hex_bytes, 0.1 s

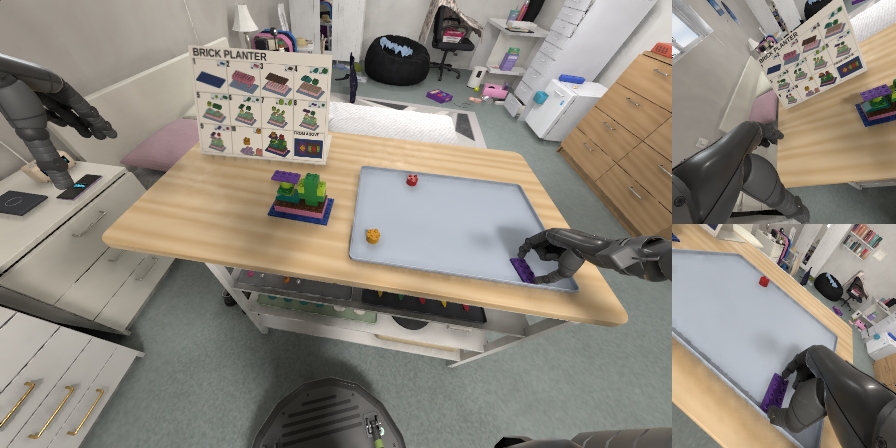R 437 416 242, -10 99 0, -3 0 100, 29, tips 15 16 124, 15 77 126, 6 44 74, -10 41 66, -22 39 60. L -337 185 272, 0 100 0, 20 0 -98, 96, tips 15 12 123, 21 -106 124, 4 -106 125, -13 -107 122, -28 -104 102. Base. Head -11 40. Camera 448, 3 77 64, 100 -3 0

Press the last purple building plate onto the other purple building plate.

8027FE80E800800800B348008008008008008008008008008008008008008008007FC8037FF800800800000800800800800800800800800800800800800800800800800800800800800
